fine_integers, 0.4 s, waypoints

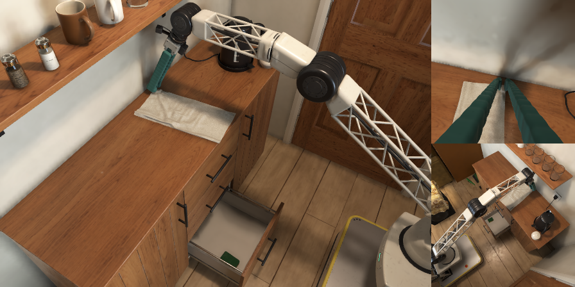R 1352 19 789, 44 4 -90, 10 -99 0, 10. Camera 513 942 1822, 31 -57 -76, -86 -51 3
135158,1899,78920,-30379,-1547,-7003,1047

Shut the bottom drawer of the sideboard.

130102,2013,84722,-30491,-1276,-6596,5439
